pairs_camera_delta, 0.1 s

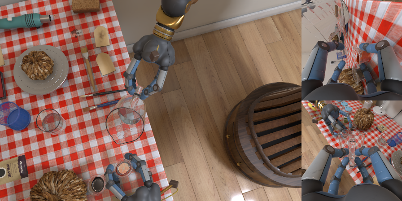R -37 -30 835, -38 85 36, -60 -52 61, 27, tips 0 -24 177, 23 3 177, 2 23 177, -22 -2 177. L -93 220 886, -52 -65 55, 71 2 70, 71, tips 0 45 179, 45 0 178, 0 -45 177, -48 -1 178. Camera 970, 2 -29 -96

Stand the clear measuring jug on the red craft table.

R: position x=+9 y=+1 z=+7 rotation rx=-6.7 ry=-1.4 rz=+5.3 grip=-15 thumb thumb_x=+3 thumb_y=+17 thumb_z=-9 index index_x=-21 index_y=-16 index_z=-13 middle middle_x=-16 middle_y=-22 middle_z=-14 ring ring_x=+21 ring_y=+16 ring_z=-13 | L: position x=+0 y=+0 z=+0 grip=-2 thumb thumb_x=+0 thumb_y=-2 thumb_z=-1 index index_x=+0 index_y=+0 index_z=+0 middle middle_x=+0 middle_y=+0 middle_z=+0 ring ring_x=+3 ring_y=+2 ring_z=-1
